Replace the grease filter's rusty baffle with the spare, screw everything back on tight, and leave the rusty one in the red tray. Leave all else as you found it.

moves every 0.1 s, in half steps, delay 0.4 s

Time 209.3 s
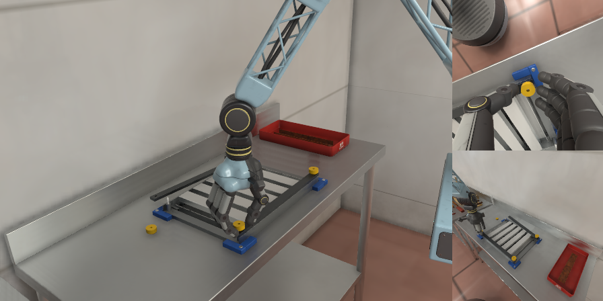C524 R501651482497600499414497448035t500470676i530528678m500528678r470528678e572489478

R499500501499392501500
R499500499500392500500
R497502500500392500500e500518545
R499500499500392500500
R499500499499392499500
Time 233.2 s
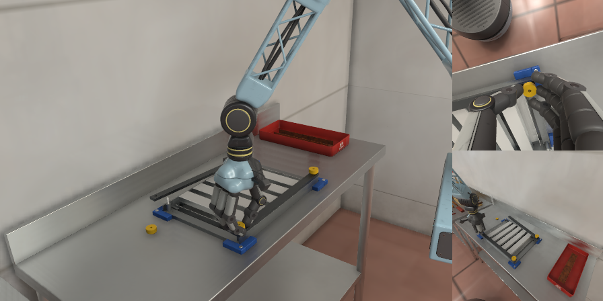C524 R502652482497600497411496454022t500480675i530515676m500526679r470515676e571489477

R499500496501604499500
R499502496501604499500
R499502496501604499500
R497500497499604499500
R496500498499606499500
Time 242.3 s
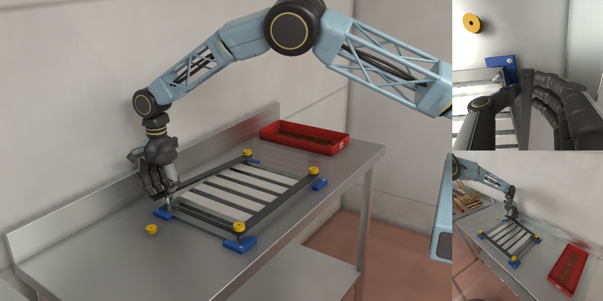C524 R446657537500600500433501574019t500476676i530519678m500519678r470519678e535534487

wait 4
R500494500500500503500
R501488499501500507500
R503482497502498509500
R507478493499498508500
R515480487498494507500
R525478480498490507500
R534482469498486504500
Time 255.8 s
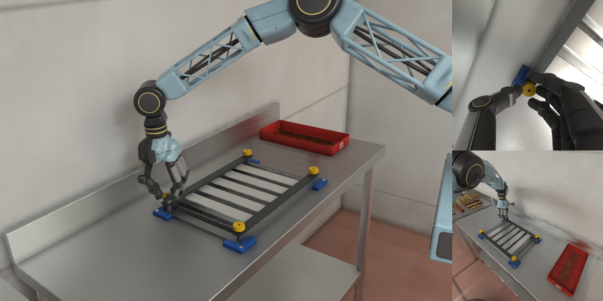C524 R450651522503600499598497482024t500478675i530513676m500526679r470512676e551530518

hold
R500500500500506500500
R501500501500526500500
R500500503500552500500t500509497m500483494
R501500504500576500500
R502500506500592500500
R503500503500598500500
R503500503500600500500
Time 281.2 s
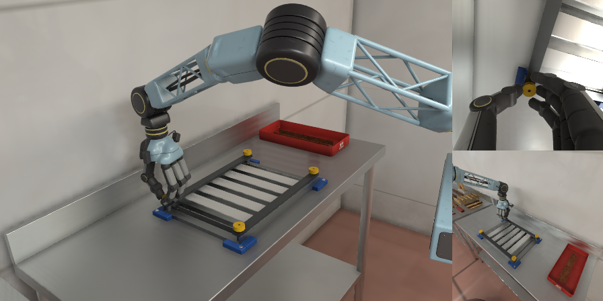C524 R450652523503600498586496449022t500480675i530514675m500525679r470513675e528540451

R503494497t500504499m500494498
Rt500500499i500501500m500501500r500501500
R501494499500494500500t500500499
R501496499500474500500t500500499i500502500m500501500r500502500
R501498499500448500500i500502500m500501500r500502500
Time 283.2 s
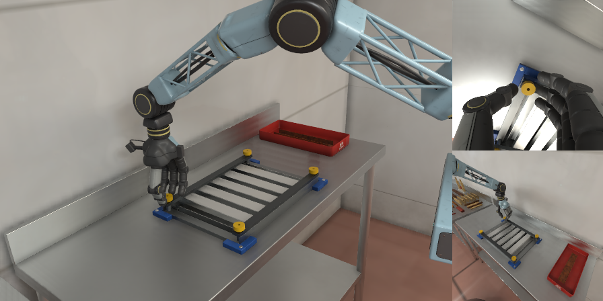C524 R451651521501600503523497597035t500469676i530528678m500528678r470527678e535526463

R501500501500404500500
R501498501500404500500
R501500501497404500500
R501500501497404500500
R501498501500406500500e513494542
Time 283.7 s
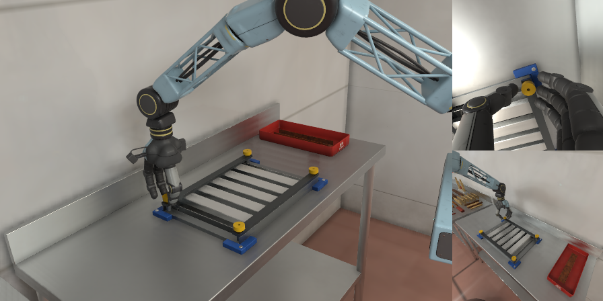C524 R451651521498600503442496581035t500469676i530528678m500528678r470527678e539521472

R500500503500404500500
R500500500500402500500
R501500504499402501500
R500498503499402501500
R500498503500400500500
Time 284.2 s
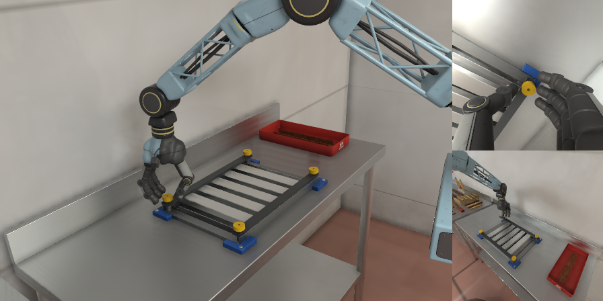C524 R452651522497600501400497509035t500469676i530528678m500528678r470527678e543519484

R499502501500400500500
R499500501500400500500e505514539
R499500501499402499500
R499500499499402499500
R497500500499400501500
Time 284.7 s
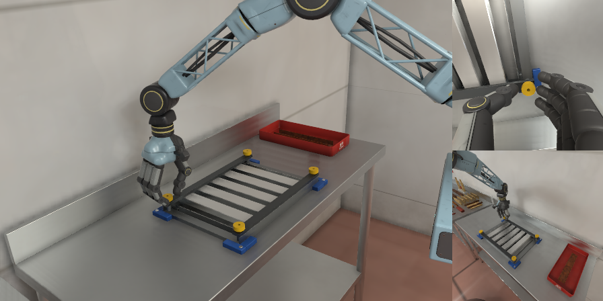C524 R451651522498600498430497428035t500469676i530528678m500528678r470527678e547519496

R499500501499400501500
R500500500500400500500
R499502499500400500500
R499500499500400500500
R499498499499402501500
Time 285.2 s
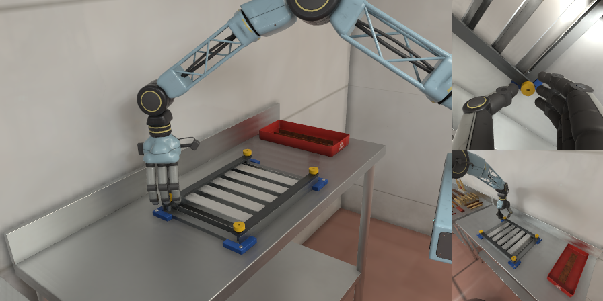C524 R451651522501600496512496401035t500469676i530528678m500528678r470527678e548523506

R499500499499406501500
R500500500500418500500
R500500497500438500500
R500500497500466500500
hold
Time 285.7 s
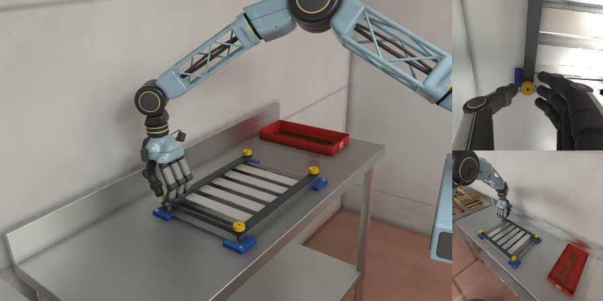C524 R451651522503600498585496447035t500469676i530528678m500528678r470527678e550527514

hold
R500500500r500499500
R500502500t500504500i500496500m500496500r500496500
R500502500500502500500t500507500m500495500r500495500
R500504500t500509500i500496500m500495500r500495500
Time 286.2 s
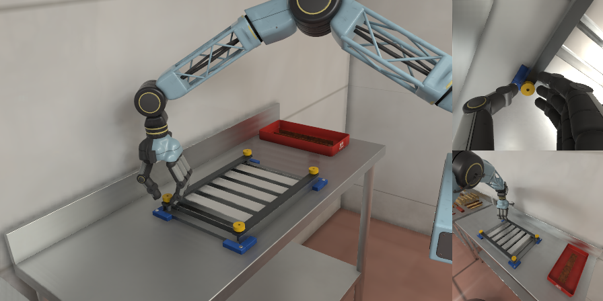C524 R451651522504600499598496482035t500469676i530528678m500528678r470527678e551530518

R500502500500502500500t500504500i500496500m500499500r500495500
R500504500500502500500t500499500i500496500r500495500
Ri500496500
R500502500500504500500t500504499i500500499m500497499r500499500
R500500500500516500500t500510497i500498499m500495499r500498499
R500498500500534500500t500515495i500496498m500492498r500496498
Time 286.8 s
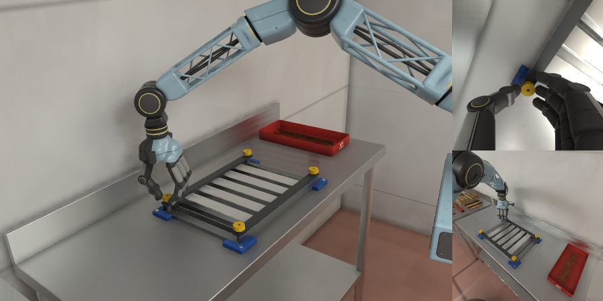C524 R450652522504600499598496481027t500475676i530523678m500525678r470522678e551530518

R501500501500560500500t500515495i500495499m500491498r500495498
R503498503500584500500m500490497
R504498504500598500500
R505498503500602500500
R505498503500602500500
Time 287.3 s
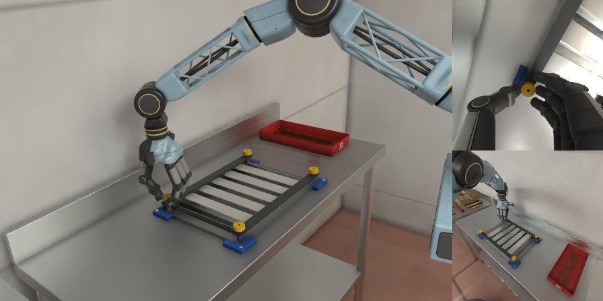C524 R450652522504600499595496469025t500476675i530519677m500525678r470517677e550530517

R505498503501600499500i500499500m500488497r500498500e492480461
R504498502501600499500
R504498499500602500500
R504500499500600500500i500498499m500486496
R504500499500600500500
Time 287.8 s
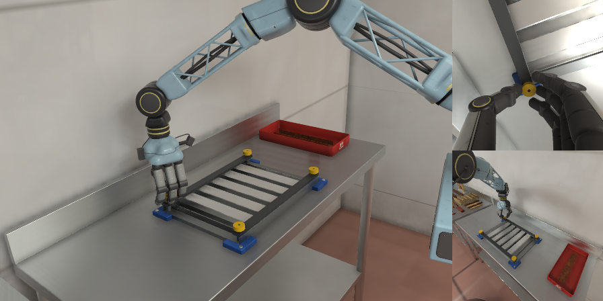C524 R451652522501600496542496409023t500479675i530516676m500525678r470514676e549526511

R504500499501600499500
R504500499501600499500
R503500497500600500500
R503500497500600500500e488490447
R503500497501600499500
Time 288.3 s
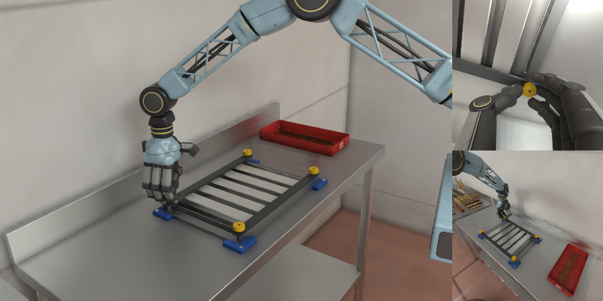C524 R452652523499600496455496411022t500480675i530514675m500526679r470512676e547521501

R502500496501598499500
R502500496501598499500
R502500496500598500500
R499500496501598499500
R500500497501598499500
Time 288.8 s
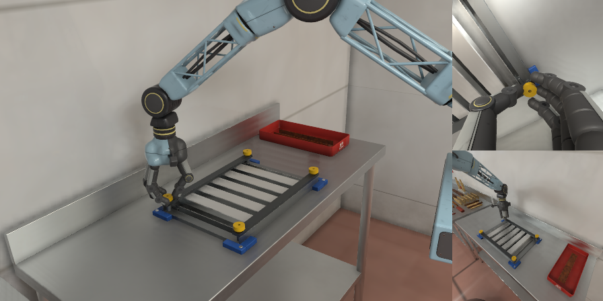C524 R452652522497600499402497479022t500480675i530514675m500526679r470512676e544519489

R499500499501596499500
R499500499500596500500
R499500499500596500500
R497500497500596500500
R496500498499596499500
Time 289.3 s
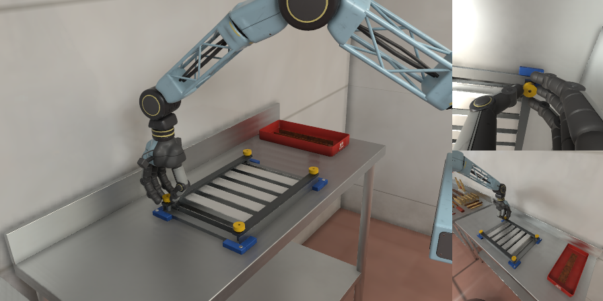C524 R452652521497600502422497562022t500480675i530514675m500526679r470512676e541520476

R497500500499596499500t500509497m500484495e480528459
R499500501501596499500
R497500500501594499500
R499500501500596500500
R499500501500596500500
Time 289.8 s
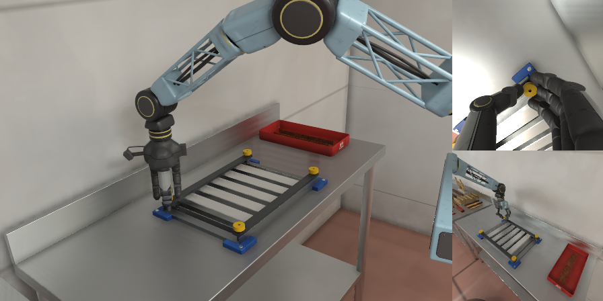C524 R451652521500600503496497600022t500481675i530514675m500526679r470512676e536524466

R499500501500596500500
R498500504500596500500
R500500503500594500500
R500500503500574500500
R501500501500550500500
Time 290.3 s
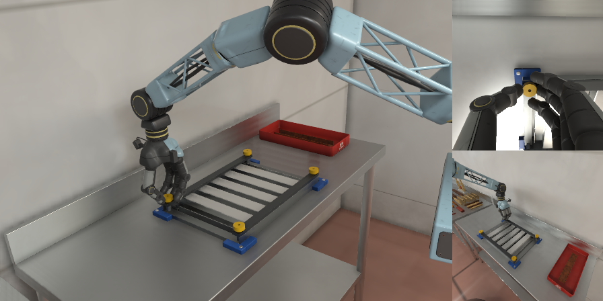C524 R450652521503600503573496569022t500480675i530514675m500526679r470512676e532531457

R501500501500526500500e495512491
hold
hold
hold
R500500500500510500500t500513496i500498500m500483495r500498499
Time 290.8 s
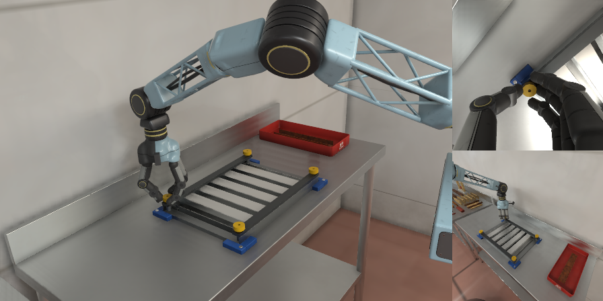C524 R450652522503600500600497505022t500480675i530514675m500526679r470512676e529536454

R501500501500522500500t500517493i500496499m500481493r500496498
R501500501500540500500r500495498
R501500501500556500500t500518493i500497499m500480493
R503500503500562500500
R503500503500562500500m500479493
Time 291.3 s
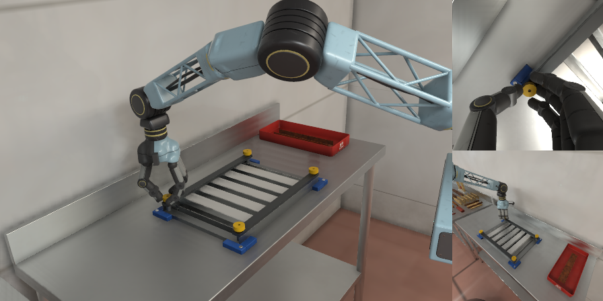C524 R450652522504600500600496499022t500480675i530513675m500526679r470512676e529538453

R504500502500550500500
R503500500500536500500
R503500500500518500500
hold
hold
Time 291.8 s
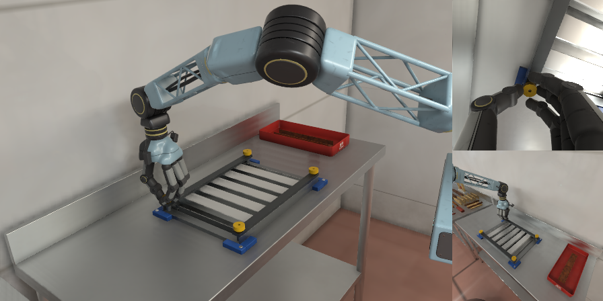C524 R450652523503600499589497455021t500481675i530509674m500526679r470507674e528540451

R504494499t500513495m500484495
R504490499t500504499m500494499
Rt500500499m500501500
R504492499500496500500t500500499i500501500r500501500
R501494499500484500500t500501499i500502500m500502500r500502500
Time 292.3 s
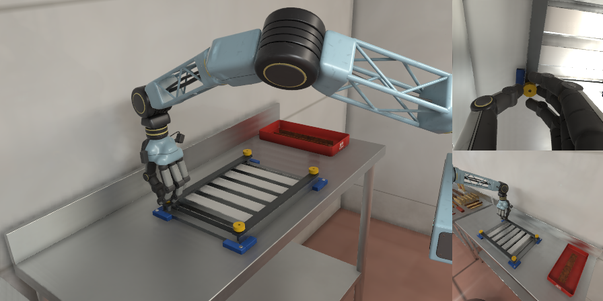C524 R450652523503600498581497441021t500481675i530509674m500526679r470507674e527541450

R501498499500468500500t500501499
R500500497500440500500t500499499i500504500m500504500r500504500e502492506
R500500497500418500500t500494500i500510502m500506500r500511502
R502500496500406500500t500492500i500514503m500505499r500516503
R503500497500402500500t500491500i500512503m500502499r500514503
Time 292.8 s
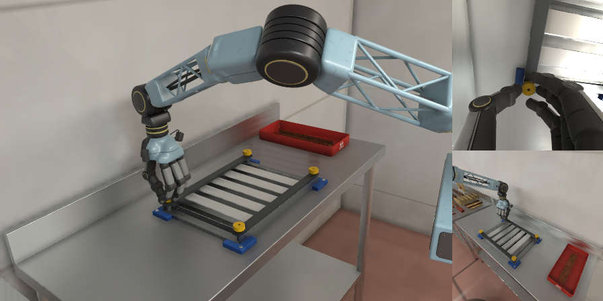C524 R450651522503600498585497447026t500478676i530510674m500527679r470508674e528540450

R501498499500406500500t500496500i500508502m500499499r500510502
R500498497500428500500t500499500i500505501m500498500
R500498500500452500500m500497500r500503501
R501500501500476500500m500497500
hold
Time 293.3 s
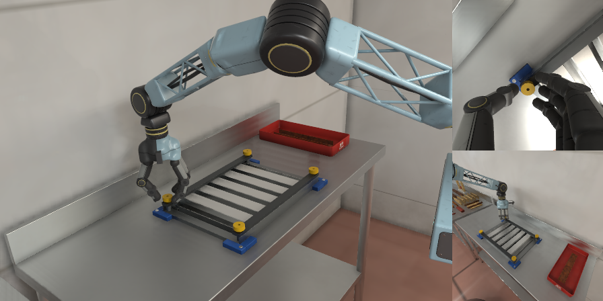C524 R451651522503600501598496520039t500469676i530524677m500532678r470524677e530535453

R500500500
Rm500499500
hold
hold
R500500500t500503500i500497500m500497500r500497500
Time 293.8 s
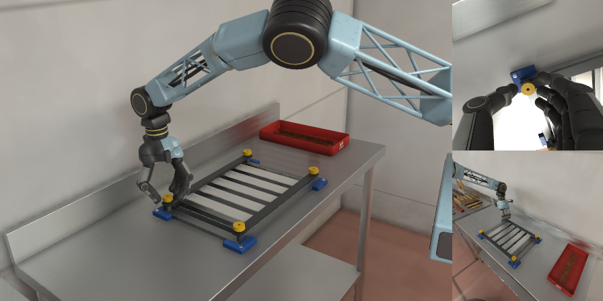C524 R451651522503600502587496549036t500469676i530528678m500529678r470528678e531532456

R500502500t500506500i500496500m500494500r500495500
R500504500500502500500t500510500m500495500
R500504500t500504500i500496500m500499500r500495500
R500504500t500501500i500496500m500501500r500495500
R500506500t500498500i500496500
R501504501500502500500t500501500i500501500m500499500r500501500
R500500500500504500500t500507498i500499500m500496499r500499499
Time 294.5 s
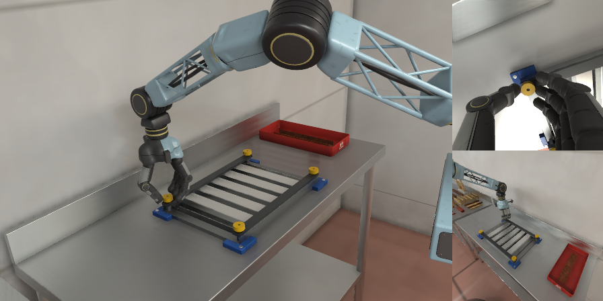C524 R451651522503600502588496547027t500475676i530524678m500525678r470523678e531533456

R500498500499508501500t500512496i500497499m500493498r500496498
R500500500500512500500t500515495i500494498m500492498r500493498
R501500501500510500500m500491497e496506493
Ri500496499m500490497
R503498500500502500500m500489497r500498499
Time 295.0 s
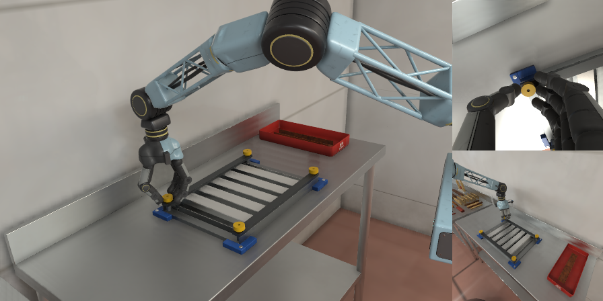C524 R450652522503600502589496546026t500476676i530521678m500526678r470520678e531533456

Rt500512496
Ri500499500
R503498503500502500500t500515495i500498500m500487497r500498500
R501498501500510500500t500519492i500496499m500485496r500496499
R500498503500520500500r500496499
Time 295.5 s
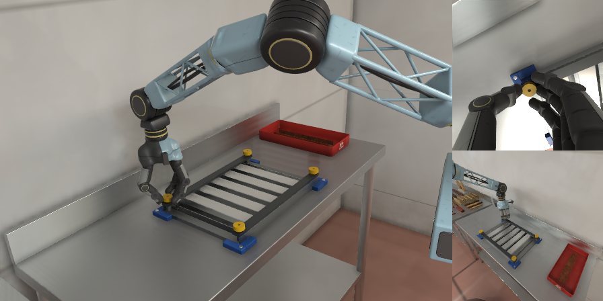C524 R450652521503600502591496541024t500478675i530515676m500526678r470513676e530534455

R500500503500538500500t500519492i500496499m500483495r500496499
R501500504500554500500t500519492i500497499m500482495
R503500503500564500500m500481494
R502500506500566500500r500498500
R504500504499566501500
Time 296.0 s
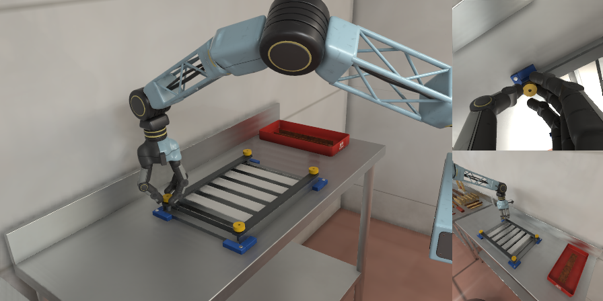C524 R450652521504600501595496531022t500481675i530511675m500526679r470510675e530535454

R504500504499562501500
R505500503500550500500
R504500502500538500500e495514488
R504500502500530500500
R504500502500528500500
